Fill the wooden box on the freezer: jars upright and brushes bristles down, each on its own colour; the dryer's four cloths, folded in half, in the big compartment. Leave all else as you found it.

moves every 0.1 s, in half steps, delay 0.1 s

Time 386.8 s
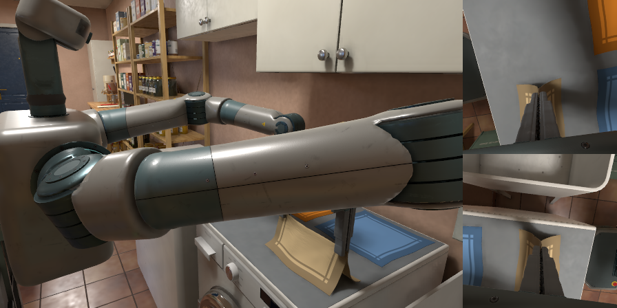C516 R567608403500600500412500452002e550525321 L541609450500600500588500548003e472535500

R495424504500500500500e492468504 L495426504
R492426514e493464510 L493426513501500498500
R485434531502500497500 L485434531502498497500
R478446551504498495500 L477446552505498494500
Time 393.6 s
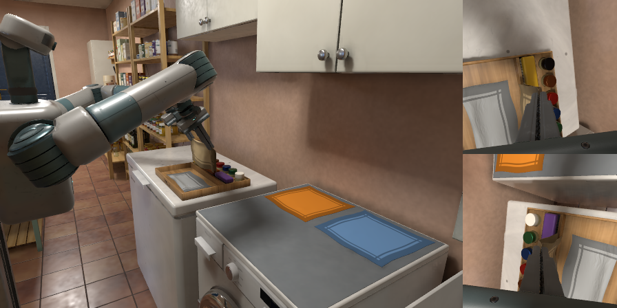C516 R479587562545585527426553457003e475506466 L452587609545585526574448543003e338533606

hold
hold
R501498496
hold
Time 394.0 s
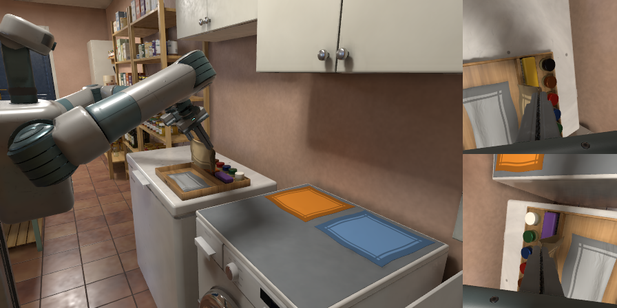C516 R479587562546585527427553457003e475506466 L452587609545585526573448543003e338534606

hold
hold
hold
hold
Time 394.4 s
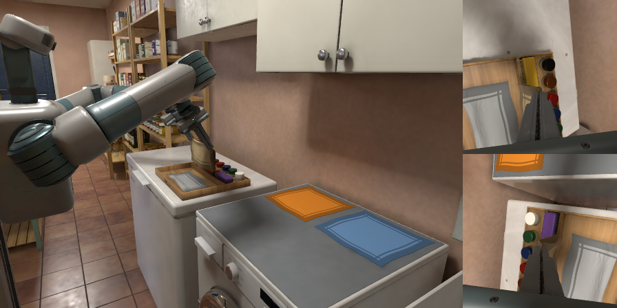C516 R479587563546585527427553457003e474506466 L452587609545585526573448543003e338534606

hold
R500504497 L500504497
R500512497 L501512498
R501528498 L501528498
R503542500 L503540500
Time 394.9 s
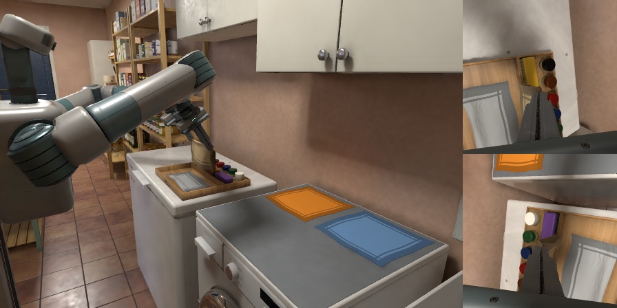C516 R479588563546585527426553457003e475507467 L452588609545585526573448543003e338534606

R504552501 L504550498
R506554499 L504552498501500498500
R498550496 L497550493
R490544490 L488542489
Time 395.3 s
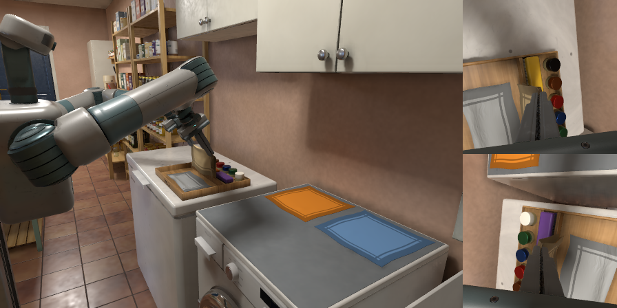C516 R480595563546585527426553457003e476511468 L453596609545585526573448543003e338537607

R479536485 L477534484
R472530480 L472528480
R468528479 L468526479e482510502
R468526479 L468526479e480506500
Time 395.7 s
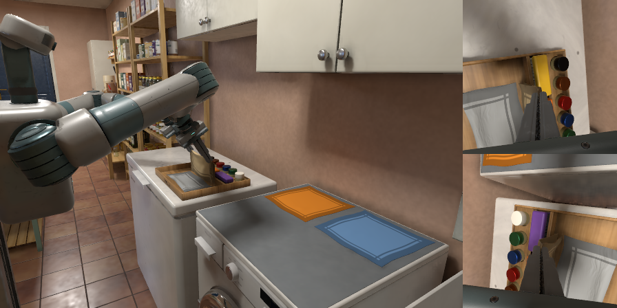C516 R477602562546585527427553457003e476514469 L450602608546585526573447543003e336541607

R468526479 L468526479e480506500
R468528479 L468526479e480512500
R468528479 L468526479
R468530479 L468528479
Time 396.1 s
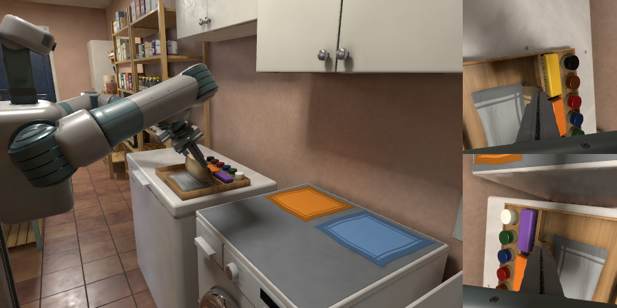C516 R472606559546585527427553457003e476515470 L445607605546585526573447543003e332542607

R468528479 L468530479
R468528479 L468528479
R469528478e492510514 L468528479
R468530479 L471528479
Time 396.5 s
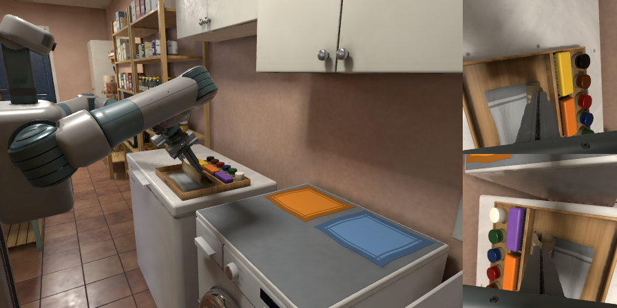C516 R467611556546585527427553458003e475517471 L440612602546585526573447543003e328545607

R470530481 L471528479
R470530481 L470530481
R472530480 L470530481
R471528479 L471528482
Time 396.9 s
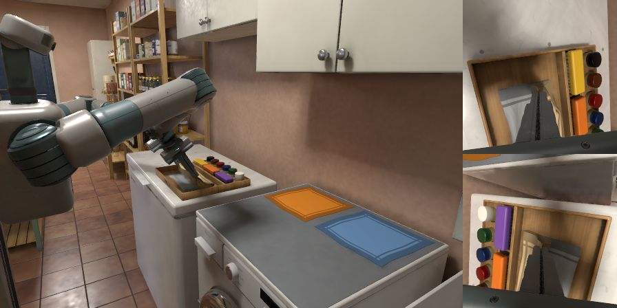C516 R462617553546585527427553457003e474518473 L435617599546585526573447543003e325547607

R470528481 L471528482
R471528482 L471528482
R471530482 L471528482
R472528480 L472528480
